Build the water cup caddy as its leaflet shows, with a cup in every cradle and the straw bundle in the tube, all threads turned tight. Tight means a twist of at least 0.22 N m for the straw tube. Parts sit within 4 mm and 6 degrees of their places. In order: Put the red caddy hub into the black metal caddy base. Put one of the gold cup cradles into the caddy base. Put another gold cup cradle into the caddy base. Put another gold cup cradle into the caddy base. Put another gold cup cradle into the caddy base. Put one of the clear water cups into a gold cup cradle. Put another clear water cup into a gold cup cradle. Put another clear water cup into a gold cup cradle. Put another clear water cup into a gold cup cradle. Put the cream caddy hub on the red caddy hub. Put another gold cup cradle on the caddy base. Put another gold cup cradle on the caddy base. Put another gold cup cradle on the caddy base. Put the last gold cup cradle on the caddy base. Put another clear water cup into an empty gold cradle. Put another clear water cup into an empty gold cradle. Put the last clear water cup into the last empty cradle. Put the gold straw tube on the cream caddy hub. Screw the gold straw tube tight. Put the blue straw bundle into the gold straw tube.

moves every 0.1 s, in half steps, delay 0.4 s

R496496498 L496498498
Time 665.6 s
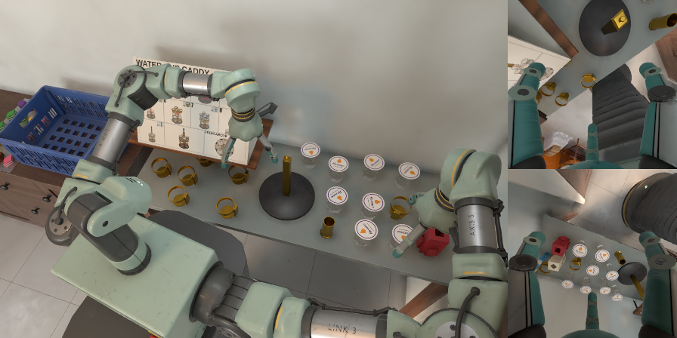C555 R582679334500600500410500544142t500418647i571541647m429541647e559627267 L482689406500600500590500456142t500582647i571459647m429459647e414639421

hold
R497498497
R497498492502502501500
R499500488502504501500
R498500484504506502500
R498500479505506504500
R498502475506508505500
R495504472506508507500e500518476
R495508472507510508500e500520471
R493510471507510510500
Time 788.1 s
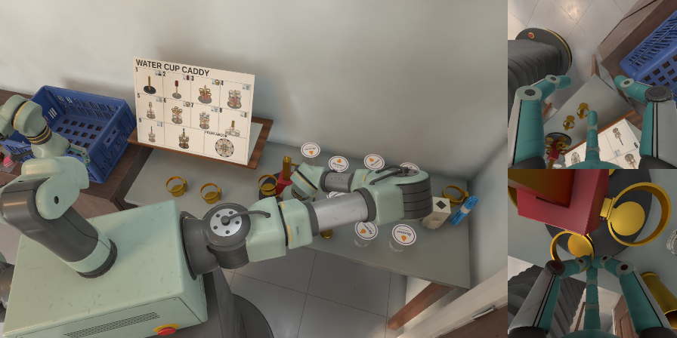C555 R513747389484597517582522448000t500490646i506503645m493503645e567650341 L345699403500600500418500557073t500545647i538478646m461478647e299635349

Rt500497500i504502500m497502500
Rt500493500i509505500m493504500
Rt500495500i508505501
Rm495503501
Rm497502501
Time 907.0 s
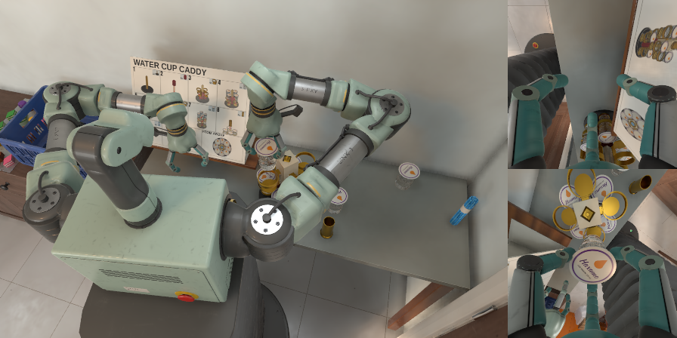C555 R495686403500600501477501403058t500463645i532519646m469518645e561639385 L431717420500600500478500598082t500549646i542476646m457475646e362649421

hold
hold
R503508499
R504522500501498498500i470481486m529484487
R504540500
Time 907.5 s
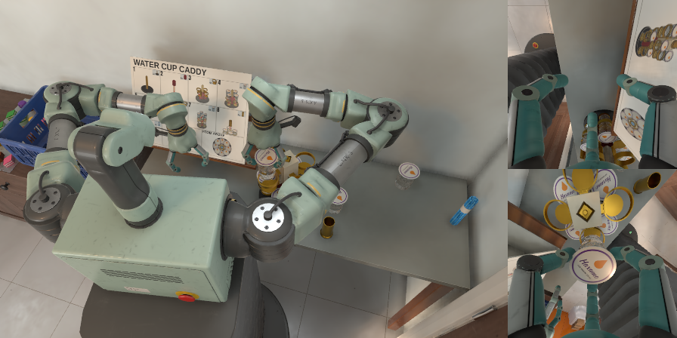C555 R495693402500600500481500402058t500463645i532519646m469518645e562644385 L431717420500600500478500598082t500549646i542476646m457475646e362649421

R503554499
R500562500
R499564497
R499554497500500500500
R499544497
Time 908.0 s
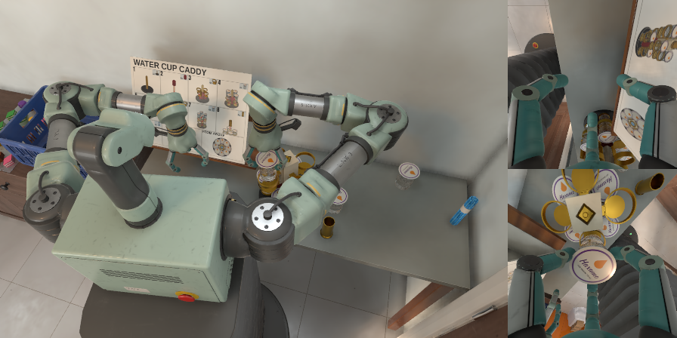C555 R495698402500600500482500402058t500463645i532519646m469518645e562646384 L431717420500600500478500598082t500549646i542476646m457475646e362649421

R499526497
hold
hold
hold
Rt500518495i477485491m523487492
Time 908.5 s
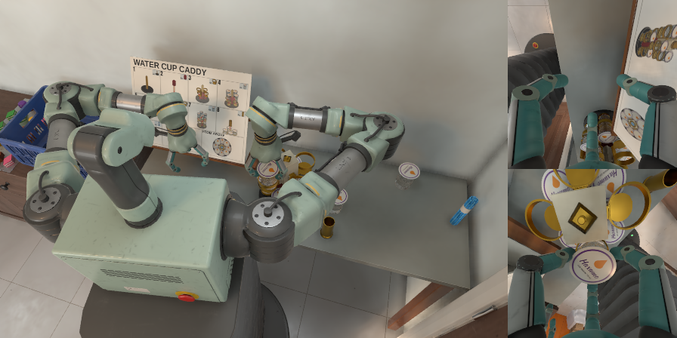C555 R496710402500600500482500402058t500463645i532519646m469518645e562654383 L431717420500600500478500598082t500549646i542476646m457475646e362649421

R499498497t500506499i492495498m508495498
Rt500499500i501500500m499500500
Rt500498500i502501500m499501500
Rt500497500i502501500m498502500
Rt500497500i503502500m497502500
Rt500495500i504502500m495503500
Rt500496501i503502501
Ri502501501m497502501
hold
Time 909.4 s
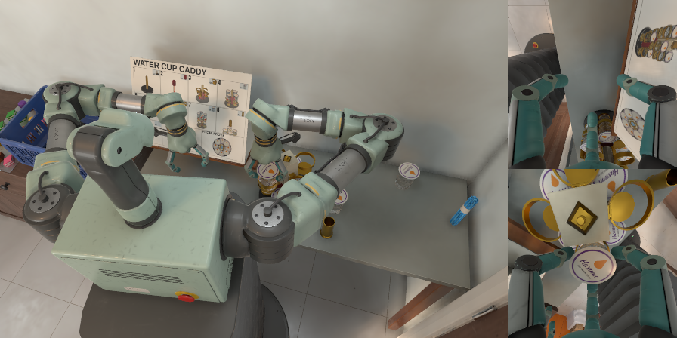C555 R495711402500600500482500402063t500460646i535520646m466520646e562655383 L431717420500600500478500598082t500549646i542476646m457475646e362649421

R499494497
R499476497
R501456498t500496500i504502500m497502500
R515434500
R535424505500502500500
R573430509500510500500
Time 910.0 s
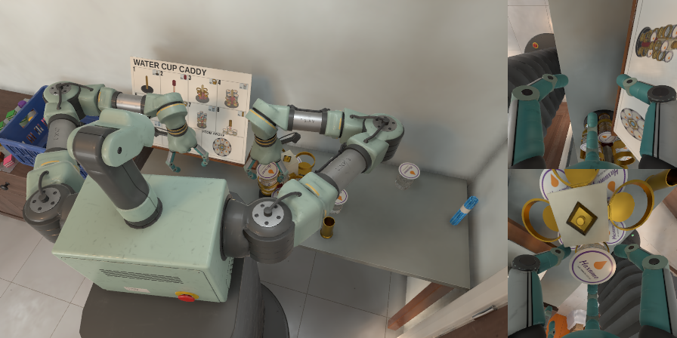C555 R495711402500600500482500402074t500455647i539522647m461523647e562655383 L431717420500600500478500598082t500549646i542476646m457475646e362649421

R609446512500518500500t500499500
R639472517500526500500
R656492518500534500500
R663510519498538499500
R665518519500542500500
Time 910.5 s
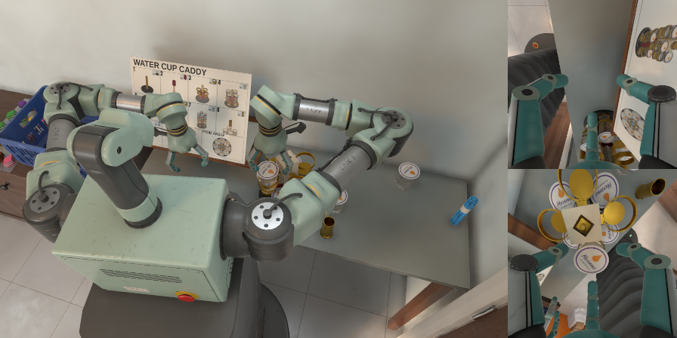C555 R500699403500600500480500402081t500452647i542524647m458525647e566647380 L431717420500600500478500598082t500549646i542476646m457475646e362649421

R662526520501546498500
R660530520501548498500
R658536519499550497500
R658538519501550498500
R658542519501550498500
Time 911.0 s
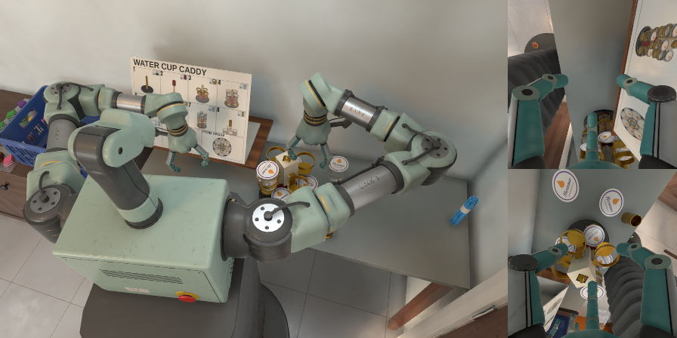C555 R531698407500600500459500409082t500451647i542524647m458525647e580645357 L432717420500600500478500598082t500549646i542476646m457475646e362649421

R656544518501548498500
R656548518501546498500
R654552519501544498500
R653560521501542498500
R649566521501540498500
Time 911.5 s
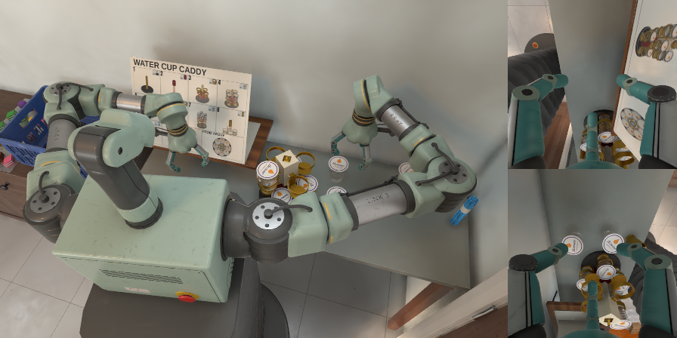C555 R560705411499600499433499426082t500451647i542524647m458525647e585647344 L431717420500600500478500598082t500549646i542476646m457475646e362649421

R639578519502536496500
R621586515502532496500
R585584510502522496500
R550572505501514498500
R521546503
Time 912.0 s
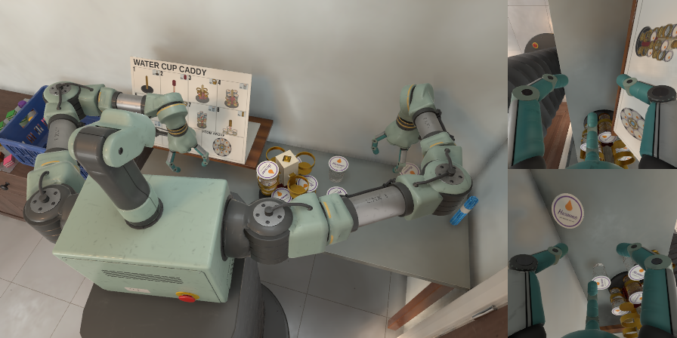C555 R596717415499600499412498453082t500451647i542524647m458525647e584651346 L431717420500600500478500598082t500549646i542476646m457475646e361649421

hold
hold
hold
hold
hold
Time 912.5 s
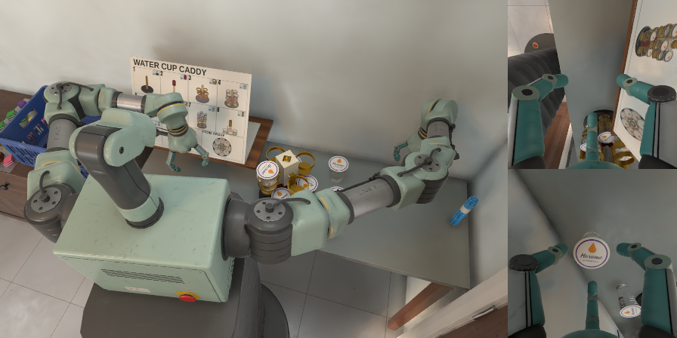C555 R613733417499600499406499467082t500451647i542524647m458525647e579659357 L432717420500600500478500598082t500549646i542476646m457475646e361649421

hold
R496512498501500498500
R494528499t500504500i496498500m503498500
R495540498t500512500i490494500m510494500
R495540498t500512500i490494500m510494500
R497528497t500505499i494497499m506496499
